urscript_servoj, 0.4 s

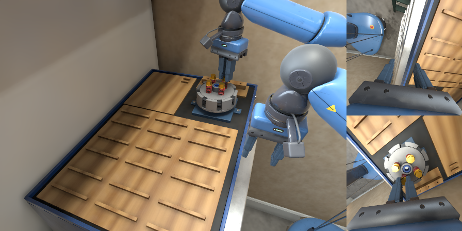R joints -19 38 72 0 -109 120, 613 -34 119, 0 0 -100, 98 -20 0, 13. L joints -4 -2 123 0 -113 -71, 426 189 82, 14 -1 -99, 96 25 13, 52. Torso joints 832. Base. Camera 384 557 476, 47 -61 -64, -82 -57 -6
servoj([-0.3283, 0.6587, 1.2508, 0.0001, -1.9090, 2.0988]) # right
rq_move(220) # right
servoj([-0.0738, -0.0343, 2.1404, 0.0031, -1.9700, -1.2423]) # left
rq_move(115) # left
set_torso([0.832])
set_base([0.000, 0.000, 0.0000])

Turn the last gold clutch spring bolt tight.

servoj([-0.3302, 0.6612, 1.2448, -0.0008, -1.9065, 2.8581]) # right
rq_move(193) # right
servoj([-0.0719, -0.0337, 2.1392, 0.0040, -1.9696, -1.2438]) # left
set_base([0.000, 0.000, 0.0001])
